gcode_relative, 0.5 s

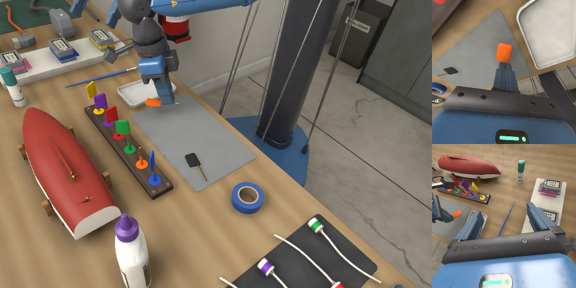R 590 -183 159, 72 28 -64, 36 -93 0, 94. L 560 62 48, -15 16 -97, -73 -68 0, 2. Camera 925 551 523, -53 -46 -71, -72 69 8

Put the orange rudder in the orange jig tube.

T1 G91 G1 X0.0 Y-0.1 Z0.0
T2 G91 G1 X4.8 Y2.2 Z2.4 A-3.5 B0.0 C-1.2 S0.0
